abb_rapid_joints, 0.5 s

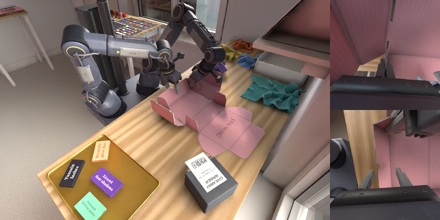R joints -24 25 23 96 -15 65 -38, 364 58 73, 0 26 -97, 100 1 0, 60. L joints -1 28 13 86 -16 99 22, 390 186 46, -47 0 -88, 0 -100 0, 2. Torso joints 249. Base. Camera 854 -476 606, -52 51 -68, 72 70 -3
T_ROB_R: MoveAbsJ [-24.5,25.2,23.2,95.9,-14.6,65.4,-37.6], vmax, fine, tool0;
T_ROB_R: g_MoveTo 59.5;
T_ROB_L: MoveAbsJ [-1.5,27.5,12.9,86.4,-16.0,99.1,21.8], vmax, fine, tool0;
T_ROB_L: g_MoveTo 2.3;
Set_torso [249.0];
Set_base [0.0,0.0,0.0];

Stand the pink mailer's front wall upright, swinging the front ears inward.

T_ROB_R: MoveAbsJ [-25.1,29.8,21.7,100.4,-17.2,56.6,-35.7], vmax, fine, tool0;
T_ROB_R: g_MoveTo 19.5;
T_ROB_L: MoveAbsJ [-1.4,27.5,12.9,86.6,-16.0,99.0,21.8], vmax, fine, tool0;
T_ROB_L: g_MoveTo 30.3;
